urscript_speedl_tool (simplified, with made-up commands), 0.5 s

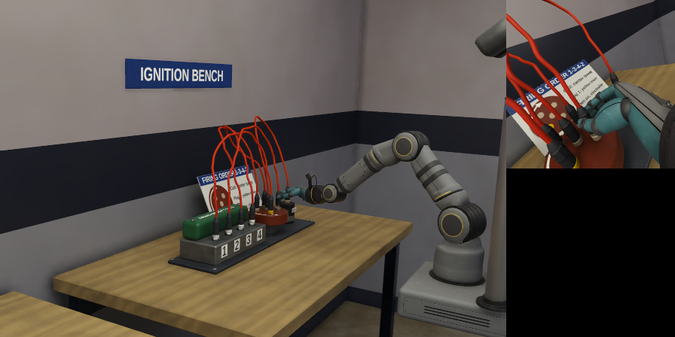R 107 421 1959, -95 30 8, 9 0 100, 11, tips 14 28 104, 17 52 105, 3 52 105. Base. Camera 556, 1 16 99, 100 -3 0

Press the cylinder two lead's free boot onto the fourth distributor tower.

speedl(in_tool([-0.036, -0.008, 0.014, 0.00, 0.00, 0.00]), a=5)
rq_move(255)
set_thumb([0.001, 0.001, -0.002])
set_index([0.000, 0.000, 0.000])
set_middle([0.000, -0.002, 0.000])
set_base([0.000, 0.000, 0.000])
